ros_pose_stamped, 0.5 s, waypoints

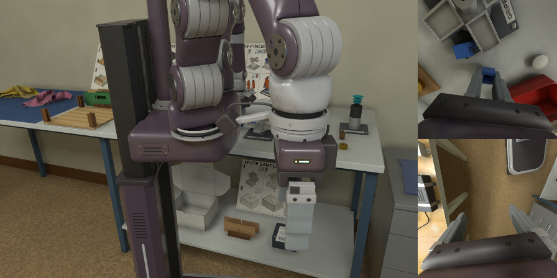R 237 -498 281, 0 0 -100, 0 100 0, 94. L 124 531 37, 0 1 -100, -82 -57 0, 25. Base. Camera 181 -876 557, -13 91 -39, 99 12 -5
right_pose: {position: {x: 0.2369, y: -0.4984, z: 0.2810}, orientation: {x: 0.000, y: -1.000, z: 0.000, w: 0.001}}
right_gripper: {position: 0.0940}
left_pose: {position: {x: 0.1239, y: 0.5310, z: 0.0374}, orientation: {x: -0.886, y: 0.464, z: 0.002, w: 0.002}}
left_gripper: {position: 0.0254}
base: {forward: 0.0000, left: 0.0000, turn_left: 0.000}

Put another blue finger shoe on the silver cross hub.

right_pose: {position: {x: 0.2367, y: -0.4997, z: 0.2804}, orientation: {x: 0.000, y: -1.000, z: -0.001, w: 0.001}}
left_pose: {position: {x: 0.1767, y: 0.4410, z: 0.0885}, orientation: {x: -0.691, y: 0.723, z: 0.000, w: 0.003}}
left_gripper: {position: 0.0000}
base: {forward: -0.0001, left: -0.0001, turn_left: 0.000}
